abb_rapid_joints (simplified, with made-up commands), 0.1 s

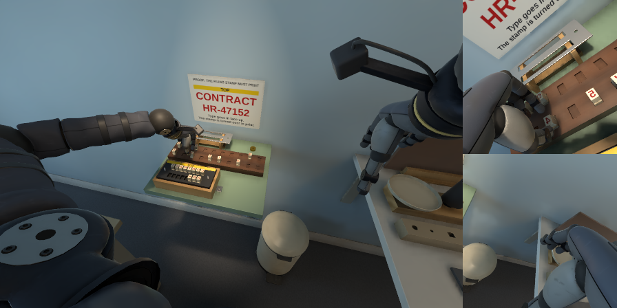R joints 117 27 -80 120 -95 99 -89, 424 -38 1128, 0 0 -100, 100 0 0, 96, tips 15 -12 123, 21 106 124, 4 106 125, -13 107 122, -28 104 102. L joints 62 85 -75 110 53 -54 56, 502 461 862, 0 -1 -100, -95 -31 0, 11, tips 15 -28 124, 15 -65 126, 7 -43 74, -10 -40 66, -21 -39 60. Torso joints 636. Camera 120 43 1352, 62 38 -69, 52 -85 0
T_ROB_R: MoveAbsJ [117.4,27.5,-80.1,119.8,-94.7,98.9,-88.8], v10, fine, tool0;
T_ROB_R: g_MoveTo 96.0;
T_ROB_R: Set_thumb [14.9,-12.0,123.1];
T_ROB_R: Set_index [21.1,105.6,124.2];
T_ROB_R: Set_middle [3.9,106.3,125.3];
T_ROB_R: Set_ring [-12.5,106.7,121.6];
T_ROB_R: Set_little [-28.2,104.4,102.2];
T_ROB_L: MoveAbsJ [61.9,85.3,-74.6,109.7,53.2,-53.9,55.9], v10, fine, tool0;
T_ROB_L: g_MoveTo 10.8;
T_ROB_L: Set_thumb [15.0,-28.2,124.4];
T_ROB_L: Set_index [15.1,-65.1,125.6];
T_ROB_L: Set_middle [6.7,-43.0,74.2];
T_ROB_L: Set_ring [-9.7,-40.5,65.8];
T_ROB_L: Set_little [-21.3,-39.0,59.6];
Set_torso [635.8];

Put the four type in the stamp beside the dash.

T_ROB_L: MoveAbsJ [61.5,85.2,-74.8,109.7,52.7,-53.5,56.1], v20, fine, tool0;
T_ROB_L: g_MoveTo 9.3;
T_ROB_L: Set_thumb [15.0,-30.8,124.4];
T_ROB_L: Set_index [15.1,-62.0,125.6];
T_ROB_L: Set_middle [6.7,-43.0,74.4];
T_ROB_L: Set_ring [-9.8,-39.8,65.3];
T_ROB_L: Set_little [-21.2,-39.2,59.1];
